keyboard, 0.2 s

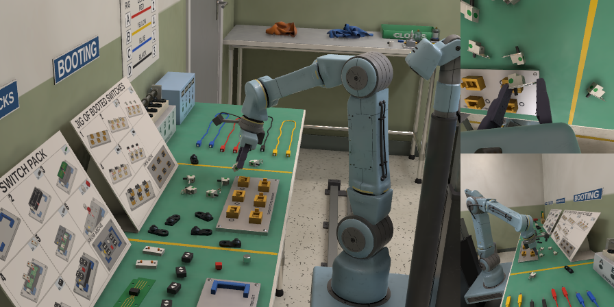R 42 670 1707, -28 96 -9, -3 9 100, 43. Base. Camera 730, 1 36 93, 100 -2 0

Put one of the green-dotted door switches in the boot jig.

> d13 r7 s38 e2 l15 x10
